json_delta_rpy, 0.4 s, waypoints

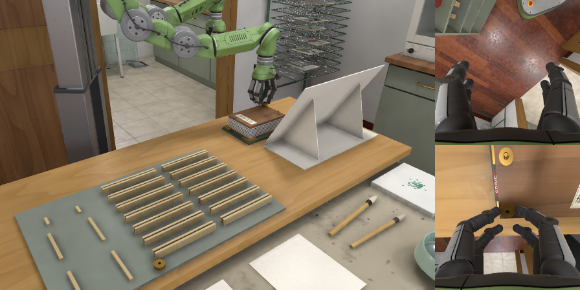R 605 -78 87, 0 0 -100, -83 -56 0, 23, tips 18 -19 147, 18 20 147, -18 17 146, -18 -17 147. L 438 355 168, 0 -1 -100, -94 33 0, 126, tips 19 74 147, 18 -74 147, -18 -74 147, -18 74 147. Base. Camera 352 -1447 651, 5 87 -49, 100 -5 2

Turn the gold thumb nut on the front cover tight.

{"right": {"position": {"x": 7.8, "y": 3.4, "z": -2.4}, "rotation": {"roll": 0.1, "pitch": 0.1, "yaw": -27.9}, "grip": 0.03, "thumb": {"thumb_x": -0.1, "thumb_y": 30.0, "thumb_z": -17.3}, "index": {"index_x": 0.0, "index_y": -41.8, "index_z": -25.7}, "middle": {"middle_x": 0.0, "middle_y": -39.0, "middle_z": -23.9}, "ring": {"ring_x": 0.0, "ring_y": 38.2, "ring_z": -24.1}}, "left": {"position": {"x": -0.2, "y": -0.2, "z": 0.2}, "thumb": {"thumb_x": 0.0, "thumb_y": -0.7, "thumb_z": -0.4}, "index": {"index_x": 0.0, "index_y": 0.1, "index_z": 0.1}, "middle": {"middle_x": 0.0, "middle_y": 0.8, "middle_z": 0.0}, "ring": {"ring_x": 0.0, "ring_y": -0.2, "ring_z": -0.2}}, "base": {"forward": 0.1, "left": 0.1, "turn_left": 0.0}}
